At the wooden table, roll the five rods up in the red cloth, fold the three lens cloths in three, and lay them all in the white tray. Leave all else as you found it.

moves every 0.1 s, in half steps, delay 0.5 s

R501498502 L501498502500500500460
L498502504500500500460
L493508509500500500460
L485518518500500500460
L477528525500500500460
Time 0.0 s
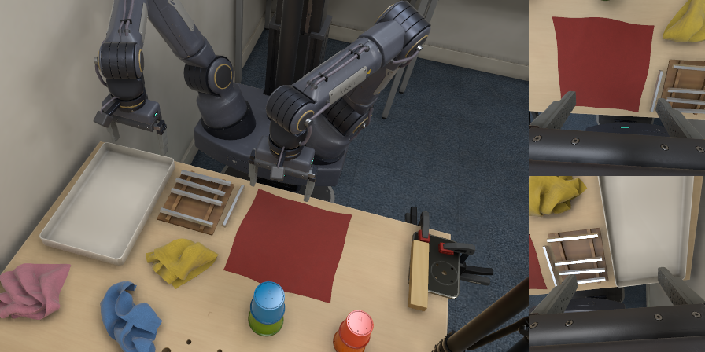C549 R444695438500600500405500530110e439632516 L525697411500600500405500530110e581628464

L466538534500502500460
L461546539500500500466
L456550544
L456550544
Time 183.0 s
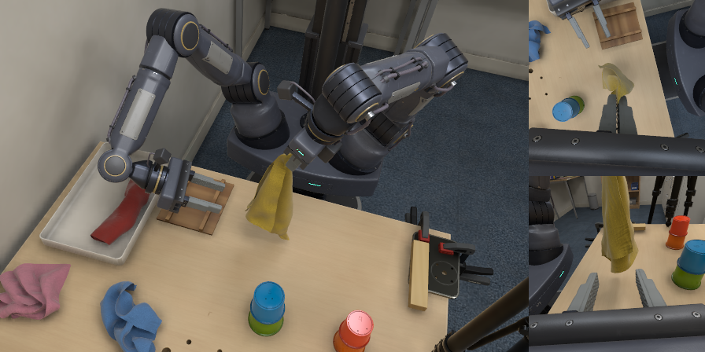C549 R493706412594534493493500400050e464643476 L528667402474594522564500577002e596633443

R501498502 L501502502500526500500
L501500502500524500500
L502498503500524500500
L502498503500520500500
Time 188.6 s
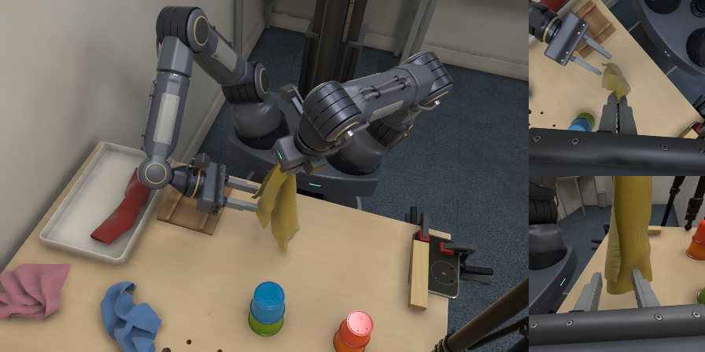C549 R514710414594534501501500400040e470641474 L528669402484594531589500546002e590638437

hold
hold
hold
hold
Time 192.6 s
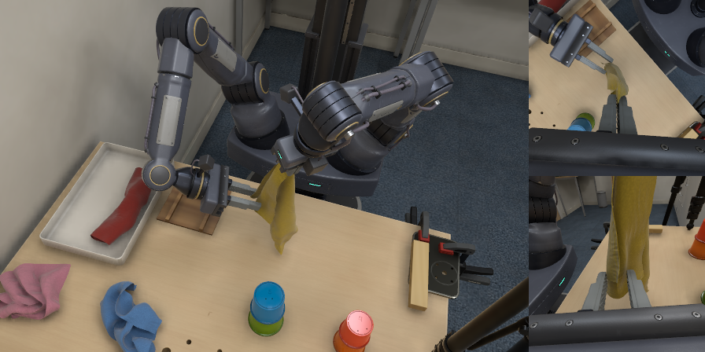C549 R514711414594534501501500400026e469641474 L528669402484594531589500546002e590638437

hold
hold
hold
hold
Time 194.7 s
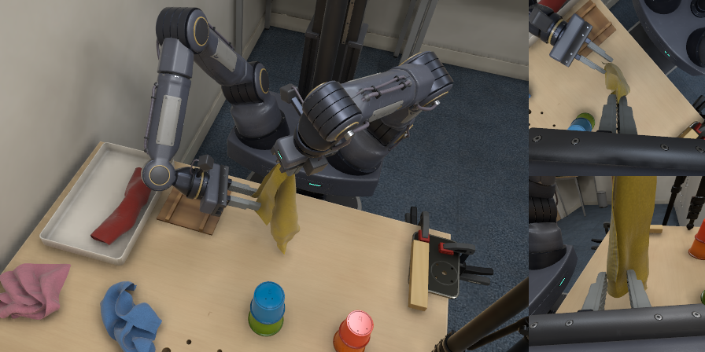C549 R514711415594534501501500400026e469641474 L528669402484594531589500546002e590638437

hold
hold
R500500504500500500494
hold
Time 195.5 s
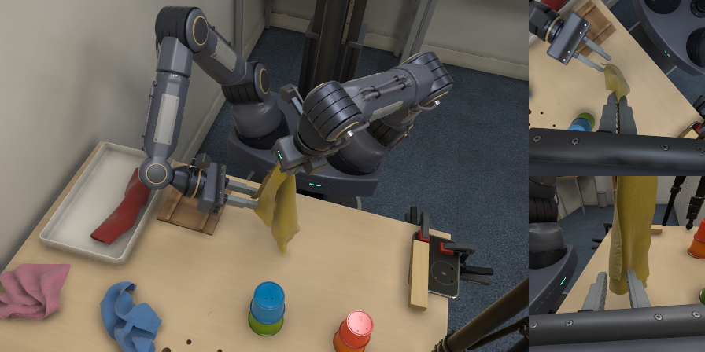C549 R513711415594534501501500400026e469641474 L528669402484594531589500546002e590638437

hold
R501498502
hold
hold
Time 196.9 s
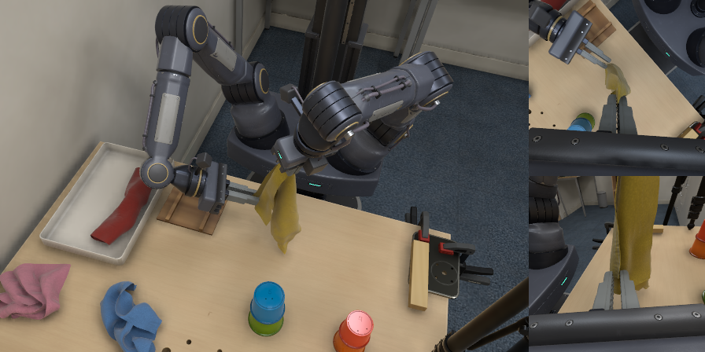C549 R514711416594534501501500400003e469641475 L528669402484594531589500546002e590638437

R501500502500500500504
hold
hold
R501498502
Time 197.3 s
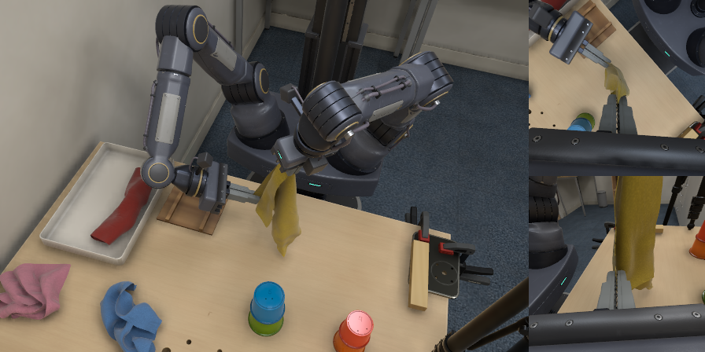C549 R514711416594534501501500400002e469640475 L528669402484594531589500546002e590638437

hold
hold
hold
hold
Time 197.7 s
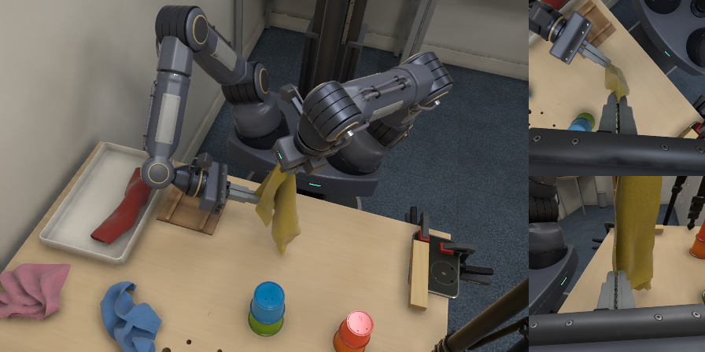C549 R514711416594534501501500400002e469641475 L528669402484594531589500546002e590638437

R501496502499500503500 L505500501498498501500
R500494500500502504500 L509500499498496501500
R497490499501504509500 L512500497500494500500
R496488498503504512500 L516502495500490500500
R495484496502504515500 L522506494500486500500
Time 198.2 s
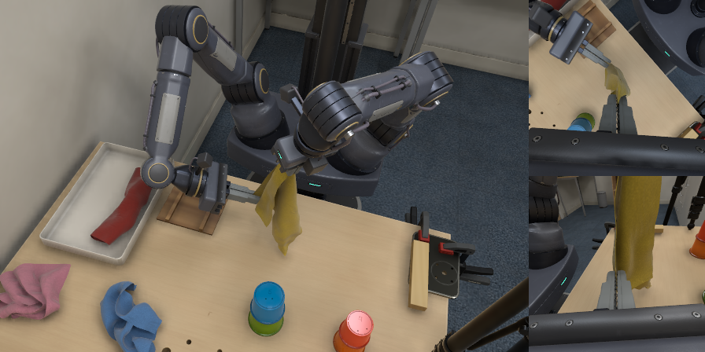C549 R514711416594534501501500400002e469641475 L528669402484594531589500546002e590638437

R495480496501506518500 L525506492500482500500
R494476494503508521500 L527508491500482500500
R494476494504508523500 L527508491500480500500
R496476493503508521500 L527508491500480500500
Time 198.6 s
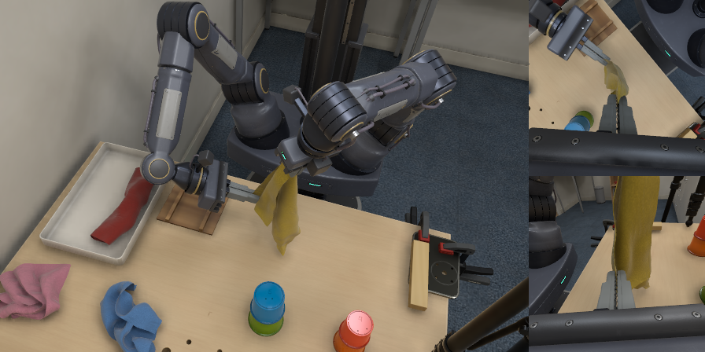C549 R513709415592540499499501400002e470638477 L530670401483594529586500550002e592637438

R496474493501508522500 L526508489498480501500
R496474493503506521500e523484519 L527510491500480500500
R498474492504506523500 L525510492500480500500
R498474489504508523500 L523510491500480500500
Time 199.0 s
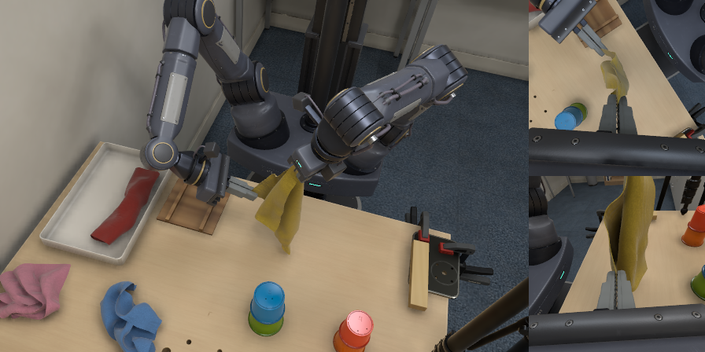C549 R512705414585553496494503400002e473634483 L535671399479594527579500561002e598635440

R498472492501508522500 L522510494500480500500
R498474492501508522500 L522510494500480500500
R499472491503508521500 L523510491498480501500
R501472490504508523500 L523512491498480501500
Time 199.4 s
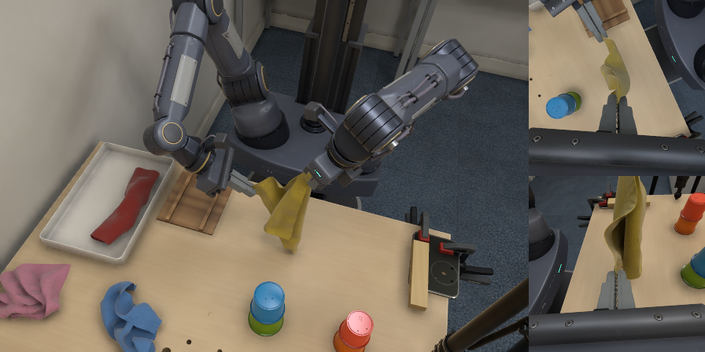C549 R511700412575566494488504401002e478631487 L540674397475594524569500572002e603633443

R501472490504508523500 L521512492500480500500
R501472490503508524500 L522512494500478500500
R502472492503506521500 L520512495500480500500
R502474492502506520500 L518512494500482500500
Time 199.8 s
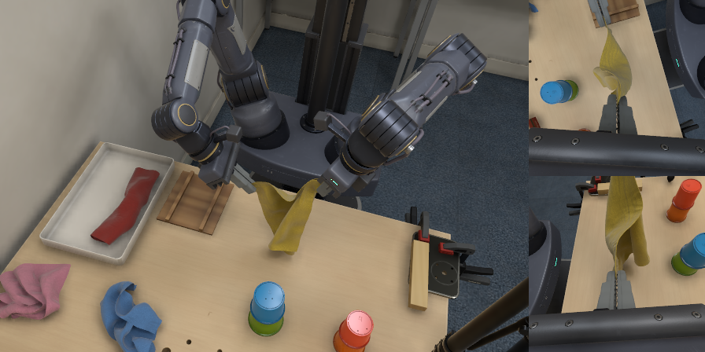C549 R510695410563577491482503402002e481629491 L545676395472594520558500581002e607632446

R502476492502506520500 L516510495500482500500
R502478492503506517500 L514510496500484500500
R503480494502506515500 L511508498500486500500
R501484495502504511500 L508506498500490500500
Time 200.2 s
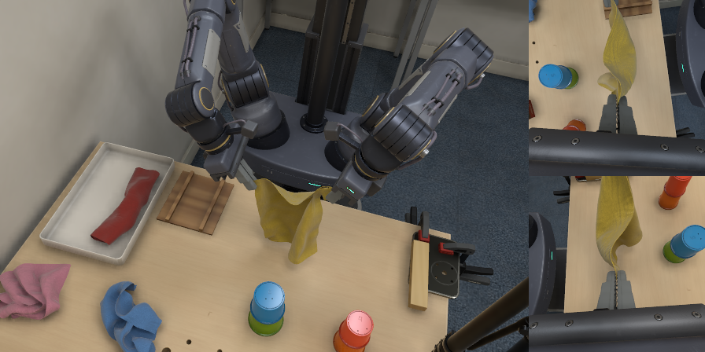C549 R510689407549586490476502403002e484628491 L549679393469594515545500589002e611631449

R502488496501502509500 L506504499500492500500
R502490499501502506500 L504504500500494500500
R502492499500502504500
L501500502499498498500
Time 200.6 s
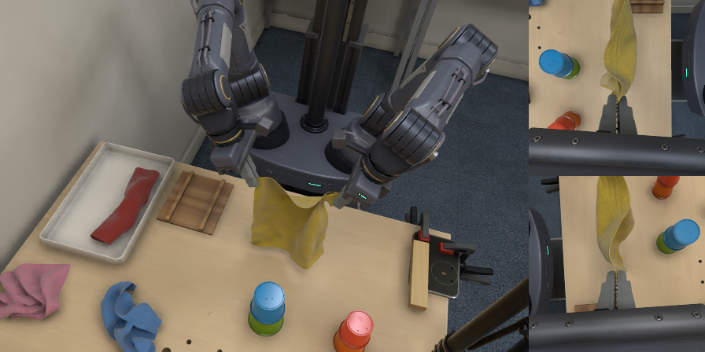C549 R511684405537592489471500404002e488627490 L552682392467594512534500594002e613630451

hold
hold
hold
hold
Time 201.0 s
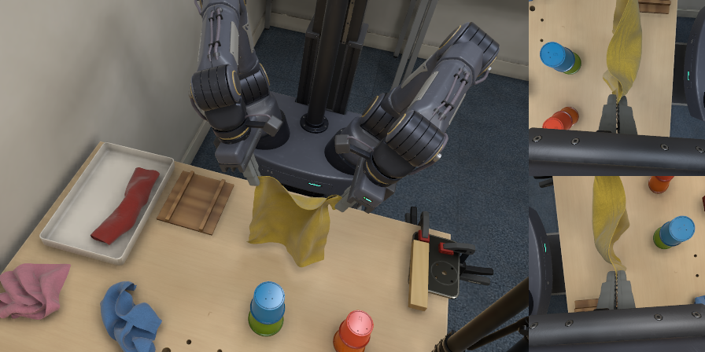C549 R511682405533594490470500405002e489627489 L553682391467594511531500595002e613630452

hold
R500498504
hold
R499500503
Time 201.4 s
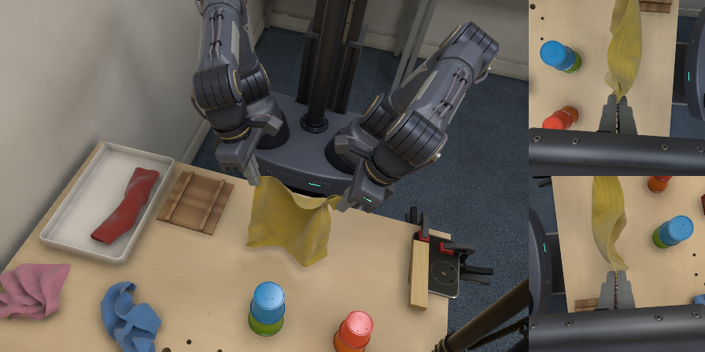C549 R511682404533594490470500405002e490627489 L553683391468594510530500595002e613630452

hold
hold
hold
hold
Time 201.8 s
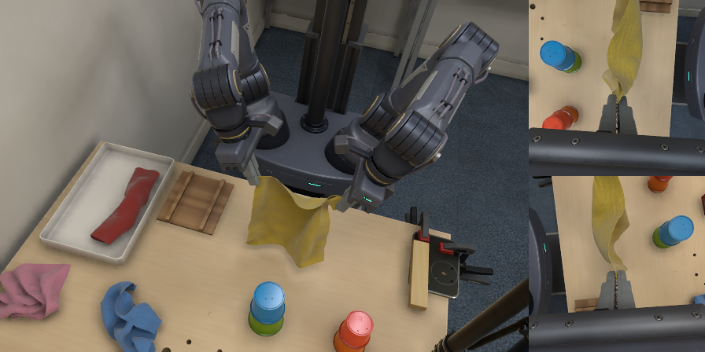C549 R511682405533594490470500405002e489627489 L553683391468594510530500595002e613630452

hold
hold
hold
hold
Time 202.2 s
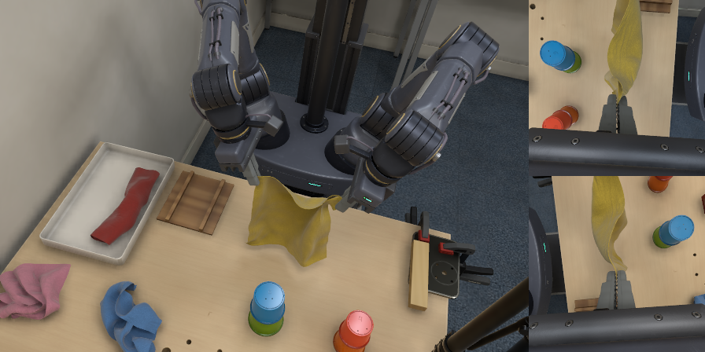C549 R511683405533594490470500405002e489627489 L553683391468594510530500595002e613630452

hold
hold
R499498503
hold
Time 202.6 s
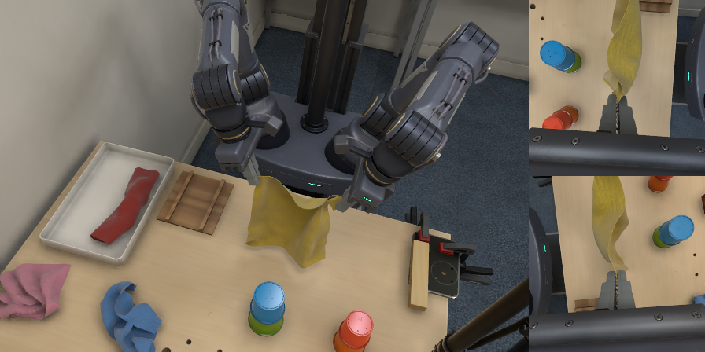C549 R511683405533594490470500405002e489627489 L553683391468594510530500595002e613630452

hold
hold
hold
hold
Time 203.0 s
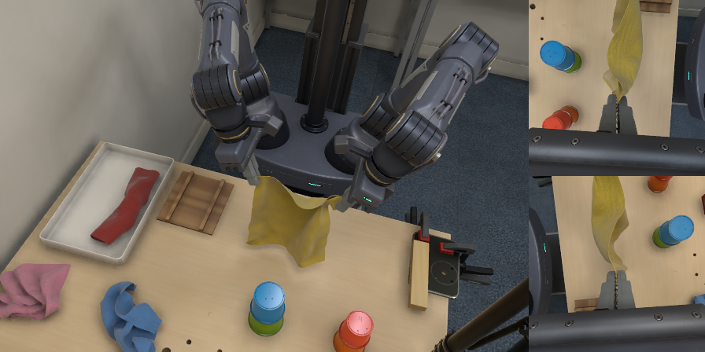C549 R511683405533594490470500405002e489627489 L553683391468594510530500595002e613630452

hold
R497498502 L504498502
R493498504 L507498500
R491498505 L509498499
R491500505 L509498499
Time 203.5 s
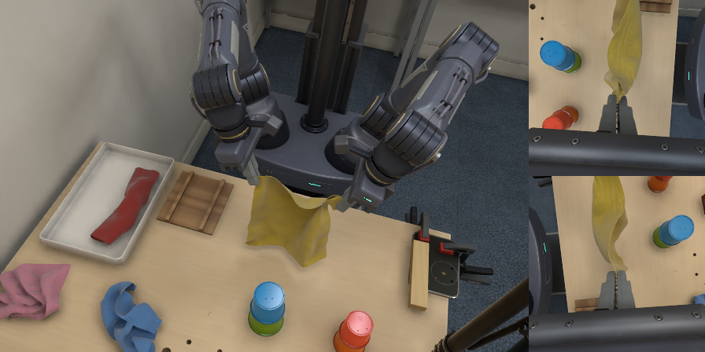C549 R511682405533594490470500405002e489627489 L553683391468594510530500595002e613630452

R491500505 L509498499
R491498505 L509498499
R491498505 L509498499
R491498505 L509498499
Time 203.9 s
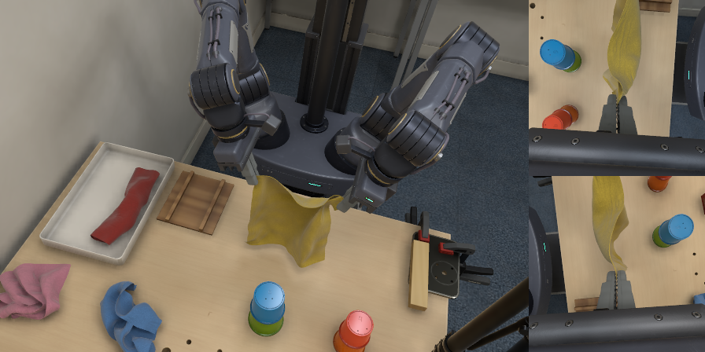C549 R510682405533594490470500405002e489627490 L554682391468594510530500595002e614630452

hold
hold
hold
hold
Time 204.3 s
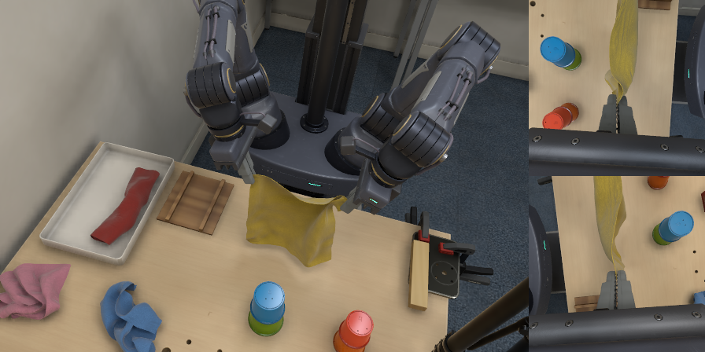C549 R508682406533594490470500405002e488627490 L556682390468594510530500595002e614630452

hold
hold
hold
hold
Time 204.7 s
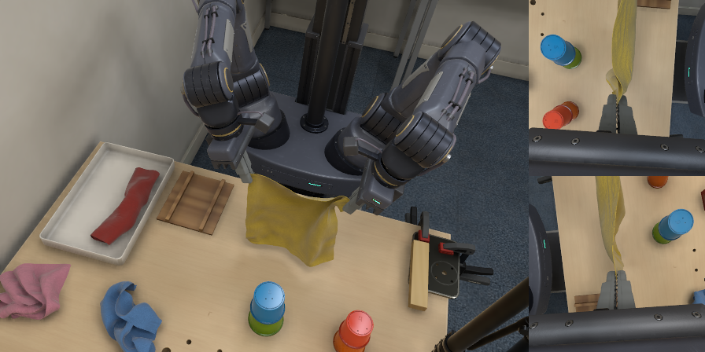C549 R507682406533594490470500405002e488627490 L557682390468594510530500595002e614630453

R499498503500500504500 L501500502498500492500
R499498503502500508500 L501500502494500482500
R498498501504500511500 L501498502489500474500
R498500501505500513500 L501498502489500469500
R499500503504500514500 L503498501491500468500
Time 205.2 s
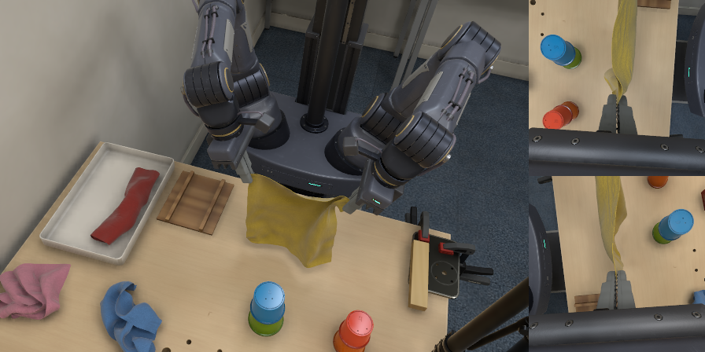C549 R507682406533594490470500405002e488627490 L557682390468594510530500595002e614630452

R499498503503500512500 L503498501491500468500
R499498503503500512500 L503498501489500469500
R499500503504500511500 L501498502489500469500
R499500503504500511500 L501500502491498473500
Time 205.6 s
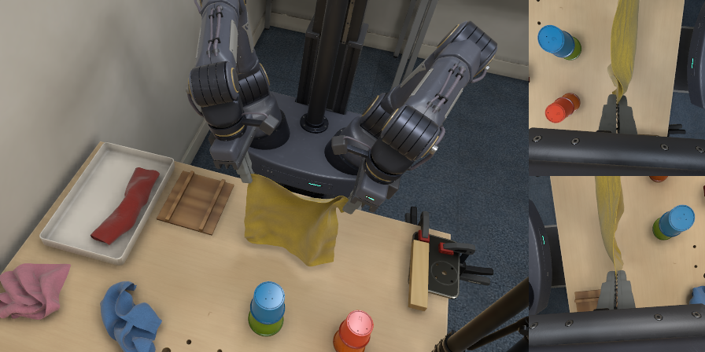C549 R507682406526596492470500405002e490627489 L557682390483598505530501595002e611630452

R498498501503500510500 L501500502493500476500
hold
hold
hold
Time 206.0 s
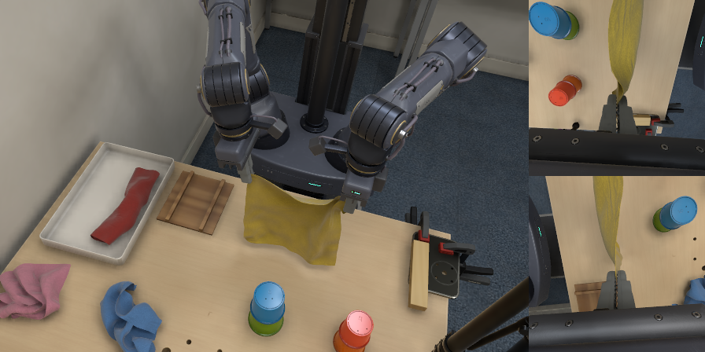C549 R507682406516599495470500405002e492627487 L557682390508600497530500595002e605630450

hold
hold
L501498502
R498500504 L503498501
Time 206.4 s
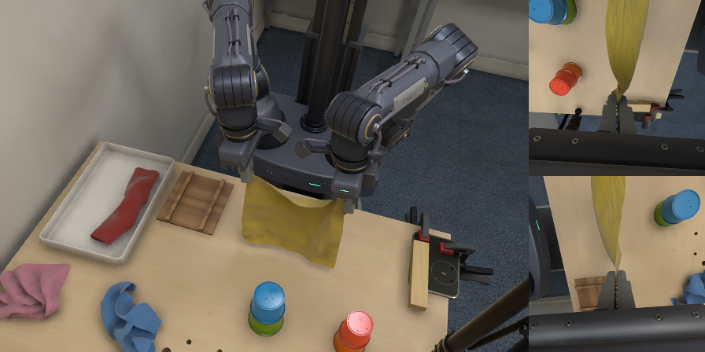C549 R507682406513599496470500404002e494628486 L558682390516599495530500595002e602630450

R496500505 L505498501
R493498504 L507498500
R493498504 L507500500
R493498504 L507500500
R493500504 L507498500
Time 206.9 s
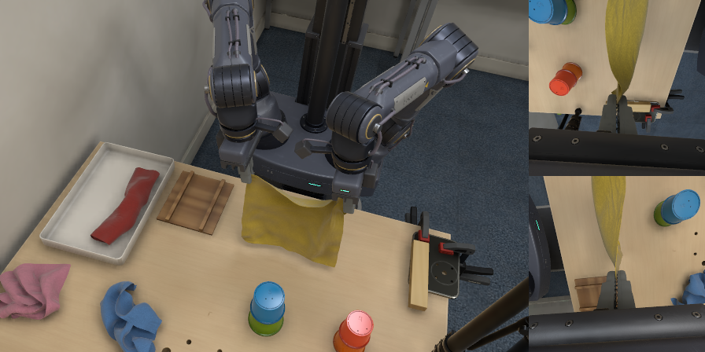C549 R507682406513599496470500404002e494628486 L558682390516599495530500595002e602630450

R493500504 L506498499
L506498499
R498498504
hold
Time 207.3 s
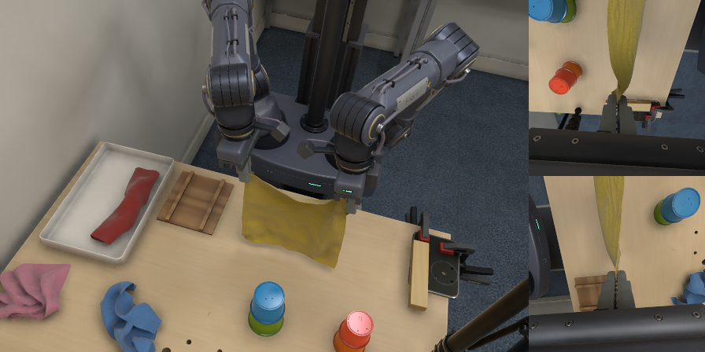C549 R506682406513599496470500404002e493628487 L559683389516599495530500595002e603630450

hold
hold
hold
hold
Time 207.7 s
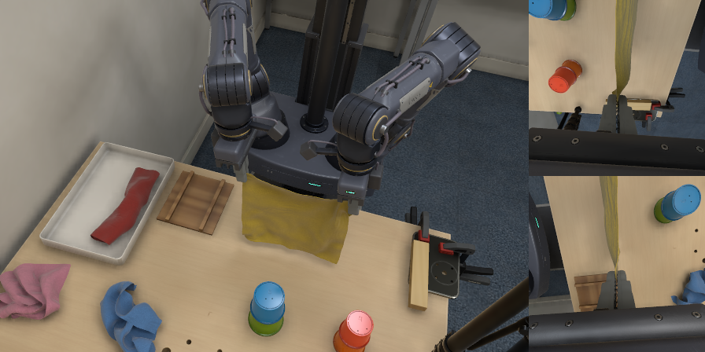C549 R504682407513599496470500404002e493628487 L560682389516599495530500595002e603630450

hold
hold
hold
hold
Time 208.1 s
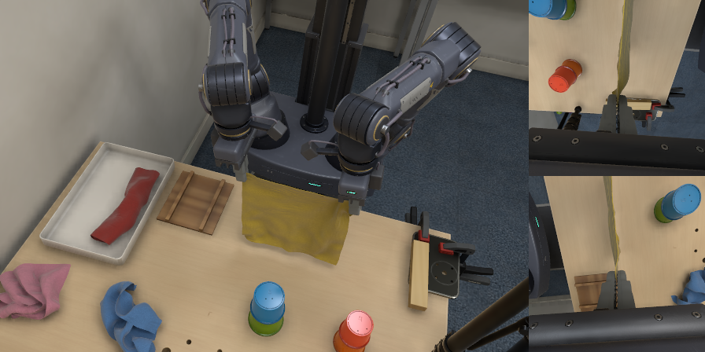C549 R504682407513599496470500404002e493627487 L560682389516599495530500595002e603630450

R499498498 L498498501
R500498496 L496498498
R499500491 L495500491
R497500488 L495500487
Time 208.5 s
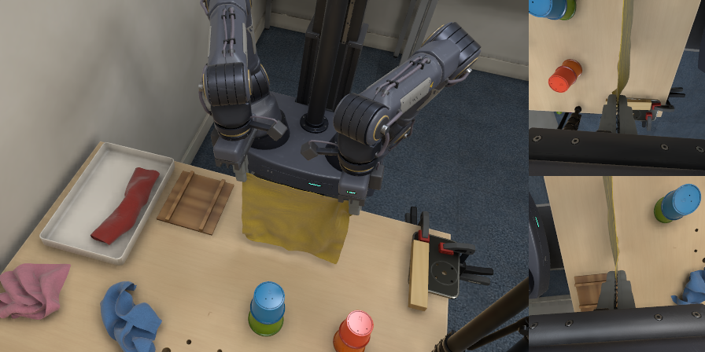C549 R504682407513599496470500404002e493627487 L560682389516599495530500595002e603630450

R496498481e513506479 L492500482
R496498477 L488498479
R494500471 L486498476
R492500467 L486500471
R492502463 L482502466
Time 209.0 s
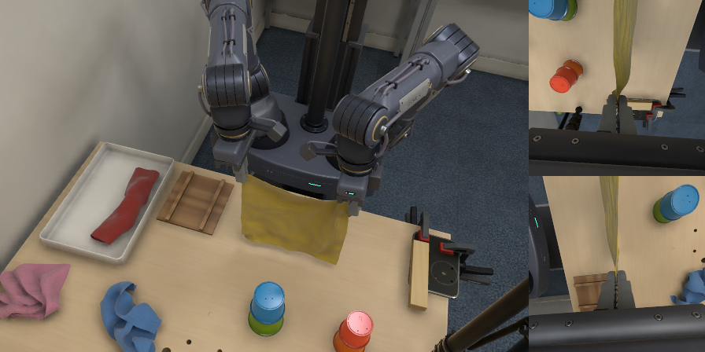C549 R504682405513599496470500404002e493628485 L559682388516599495530500595002e602630449

R492504458 L482504462
R489508458 L481506460
R489510458 L483512459
R487516459 L486518460499498498500
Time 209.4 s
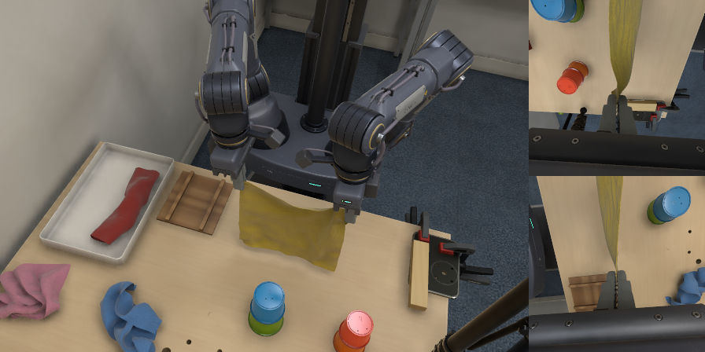C549 R503682400513599496470500404002e495631479 L557682382516599495530500595002e598633444

R488522463 L489522465
R491530477498502501500 L492530479
R497538495 L497538495
R505536516 L505536516
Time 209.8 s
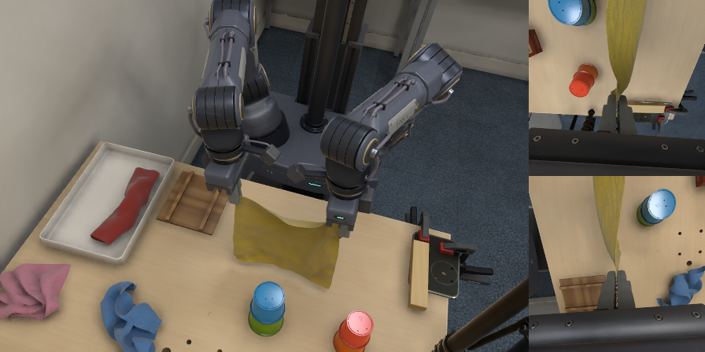C549 R501684391513599496470500404002e496636469 L553684374516599495530500595002e591637437

R510534529 L510534529
R511530535 L512530537e521480527
R511532538 L511530538
R511532538 L511530538
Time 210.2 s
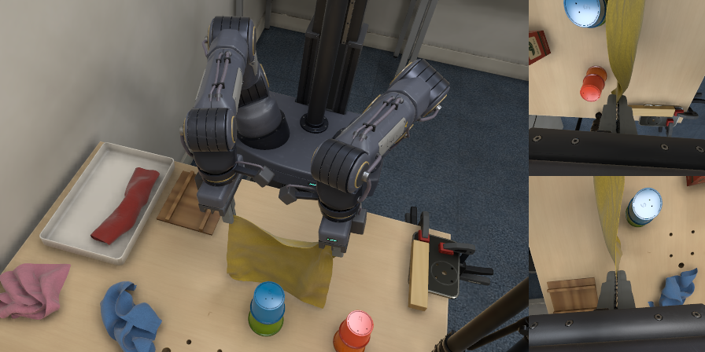C549 R499689384513599496470500405002e496639465 L551690368517598495529500596002e588640433

R511530538 L512530537
R512530537 L513530539
R512530537 L512530540
R511530538 L511530538
